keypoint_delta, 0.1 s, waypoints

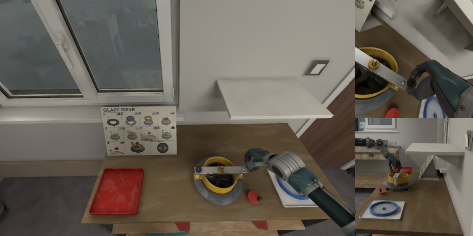R 330 647 339, 0 100 0, -2 0 100, 23, tips 16 27 124, 24 64 125, 6 65 125, -10 43 56, -22 42 51. Base. Camera 821, 0 71 71, 100 0 0

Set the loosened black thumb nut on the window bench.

R559561502500500515501500486t501513497i499494499m500494498r500501500l500500500 B500500500
